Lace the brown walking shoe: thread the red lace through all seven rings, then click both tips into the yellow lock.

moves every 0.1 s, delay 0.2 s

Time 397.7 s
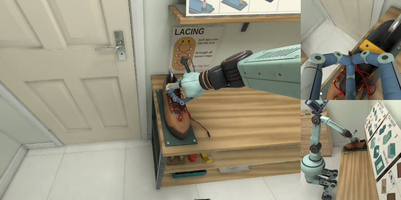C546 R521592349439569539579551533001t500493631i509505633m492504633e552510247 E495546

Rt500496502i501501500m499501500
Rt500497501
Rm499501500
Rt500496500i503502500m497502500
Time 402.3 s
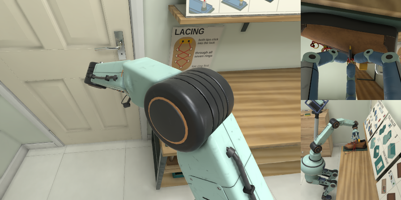C546 R511597349587549511511461591015t500484633i513508633m486508633e515538283 E495546

R501499499526515506500
R501499499526516506500
R500500499526516506500
R500500499525516506500
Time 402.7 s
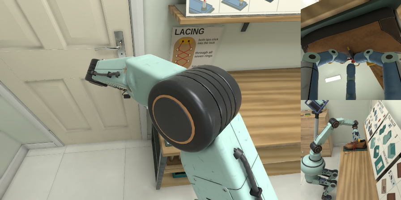C546 R512597348584553511534432565015t500484633i513508633m486508633e517536282 E495546

R501500499521513505500
R501500500515509504500
R500500500508505502500
hold
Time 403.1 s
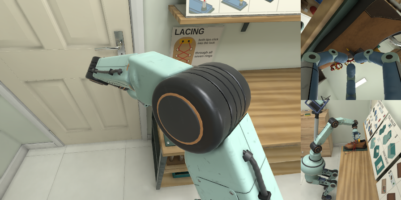C546 R512597348582556512552419527015t500484633i513508633m486508633e518535281 E495546

hold
R506502501499500503500
R511505502498500506500
R512504502498500505500
